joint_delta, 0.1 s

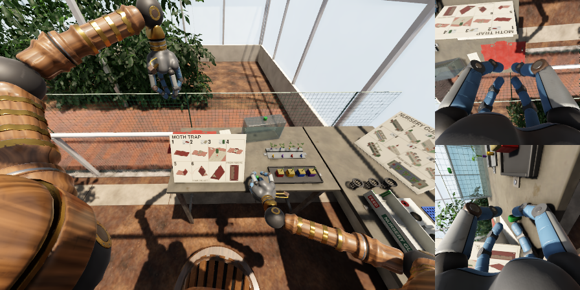R joints 71 57 -140 125 -36 -64 -43, 594 -147 858, 90 15 -40, -40 65 -64, 38, tips 0 -30 179, 28 -1 178, 0 28 178, -29 0 179. L joints 54 103 -77 91 103 -103 2, 706 343 1289, 0 0 -100, -79 62 0, 31, tips 0 25 179, 25 0 179, 0 -25 179, -25 0 179. Torso joints 386. Base. Camera 114 14 1630, 66 12 -74, 17 -98 0

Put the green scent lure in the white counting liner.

R500500500500500500500504t500499500i504501501m500504501r498500500 L500500500500500500500499t500499499i500500500m500500500r500500500 B500500500
